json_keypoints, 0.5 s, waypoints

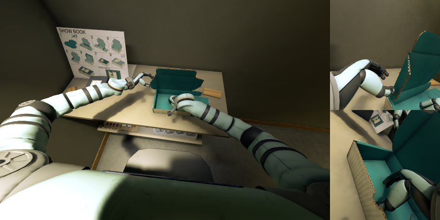R 453 0 14, 0 0 -100, 90 44 0, 48, tips 11 8 104, 17 71 105, 4 68 105. L 544 127 117, 4 -86 -51, -98 5 -17, 29, tips 13 -20 104, 18 -61 106, 3 -62 105. Base. Head 6 56. Camera 106 8 602, 47 5 -88, 10 -100 -1
{"right": {"points": [453.1, -1.0, 134.3, 422.6, -15.4, 14.2, 484.1, 14.5, 14.5], "thumb": [11.4, 8.4, 104.0], "index": [17.2, 70.5, 105.0], "middle": [3.5, 68.2, 104.6]}, "left": {"points": [538.7, 230.0, 177.5, 519.5, 128.0, 112.5, 567.7, 125.3, 121.0], "thumb": [12.6, -20.0, 104.3], "index": [17.8, -61.3, 105.8], "middle": [3.4, -62.0, 105.3]}, "base": [0.0, 0.0, 0.000], "head": [0.097, 0.982]}

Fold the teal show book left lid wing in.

{"right": {"points": [453.0, -1.4, 121.8, 422.2, -16.0, 1.9, 482.9, 13.2, 1.7], "thumb": [12.5, 9.3, 104.4], "index": [17.3, 69.6, 105.3], "middle": [3.6, 70.1, 105.3]}, "left": {"points": [544.6, 219.3, 177.0, 511.8, 122.0, 109.2, 564.2, 112.6, 119.0], "thumb": [12.8, -14.1, 104.9], "middle": [3.3, -62.3, 105.5]}, "base": [0.1, -0.1, 0.000]}
